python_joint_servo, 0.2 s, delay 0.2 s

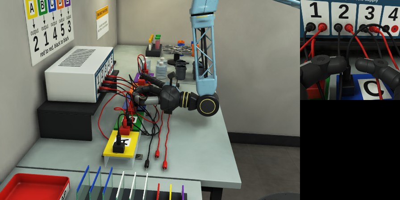R joints -20 69 8 120 9 -101 84, 735 280 113, 97 24 4, 24 -97 0, 12, tips 0 -17 157, 30 123 159, 0 18 160, -30 123 159. Torso joints 578. Base. Camera 214 1235 550, 39 -83 -39, -90 -44 2
arm.servo_j([-0.346, 1.196, 0.137, 2.089, 0.152, -1.768, 1.464])
arm.gripper.move(0.012)
arm.move_thumb(0.000, -0.017, 0.157)
arm.move_index(0.030, 0.123, 0.159)
arm.move_middle(0.000, 0.018, 0.160)
arm.move_ring(-0.030, 0.123, 0.159)
torso.move(0.578)
base.move(0.000, 0.000, 0.000)

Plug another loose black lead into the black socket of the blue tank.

arm.servo_j([-0.346, 1.197, 0.141, 2.091, 0.151, -1.771, 1.468])
arm.gripper.move(0.021)
arm.move_thumb(0.000, -0.026, 0.159)
arm.move_index(0.030, 0.126, 0.156)
arm.move_middle(0.000, 0.019, 0.160)
arm.move_ring(-0.030, 0.129, 0.151)
